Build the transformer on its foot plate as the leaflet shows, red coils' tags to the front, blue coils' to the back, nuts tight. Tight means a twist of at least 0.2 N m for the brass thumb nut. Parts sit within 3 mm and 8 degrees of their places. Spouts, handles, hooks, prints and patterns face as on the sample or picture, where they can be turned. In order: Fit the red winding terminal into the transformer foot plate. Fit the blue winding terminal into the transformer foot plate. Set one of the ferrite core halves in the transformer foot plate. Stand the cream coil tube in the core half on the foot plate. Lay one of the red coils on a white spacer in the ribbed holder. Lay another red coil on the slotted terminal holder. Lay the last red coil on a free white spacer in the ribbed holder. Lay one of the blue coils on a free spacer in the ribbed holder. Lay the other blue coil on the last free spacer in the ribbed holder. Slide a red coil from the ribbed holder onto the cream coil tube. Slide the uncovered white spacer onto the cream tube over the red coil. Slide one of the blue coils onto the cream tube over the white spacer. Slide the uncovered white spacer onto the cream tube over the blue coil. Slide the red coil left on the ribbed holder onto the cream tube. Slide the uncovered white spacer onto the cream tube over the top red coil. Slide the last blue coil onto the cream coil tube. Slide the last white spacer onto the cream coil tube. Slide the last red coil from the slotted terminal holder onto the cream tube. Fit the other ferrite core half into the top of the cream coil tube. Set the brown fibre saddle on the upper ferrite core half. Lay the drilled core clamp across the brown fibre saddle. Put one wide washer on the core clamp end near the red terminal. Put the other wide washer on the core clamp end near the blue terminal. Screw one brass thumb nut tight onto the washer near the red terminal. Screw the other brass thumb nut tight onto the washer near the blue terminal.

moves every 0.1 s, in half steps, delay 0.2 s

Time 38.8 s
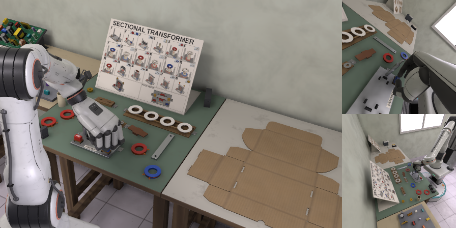C536 R453715497500600501590500457000t524551655i526579657m509562605r486557593l470556585e422599417

R501520498t500504500
R499526497t500503501
R500530496
R499534497
R501536498
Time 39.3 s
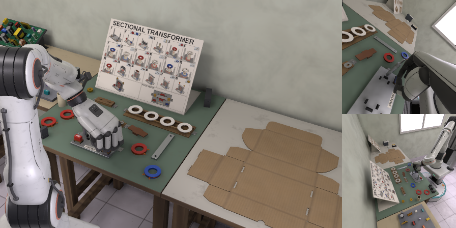C536 R453716497501600502590500457000t524556653i527573655m509562605r486557593l470556585e422599418

R501536496497500503500t500502502
R501530496
R501518496
R501506498t500497501i499503502
R501496498t501503498i500497499m500500498r500500499l500500498
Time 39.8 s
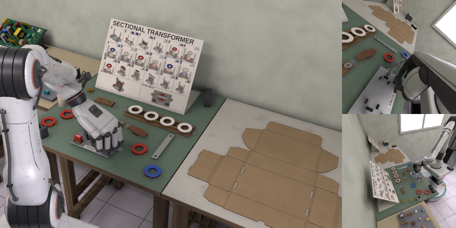C536 R453716497501600503590500456000t524556653i527574654m509562605r486557593l470556585e422599417

R501490496t501502498i500499499
R501492498t500496500i499506500m500500499l500500499
R500496500t500488503i498515501m500500501r500500501l500500501
R500498500498500499500t500485504i498517502
R500498500499500497500t500490501
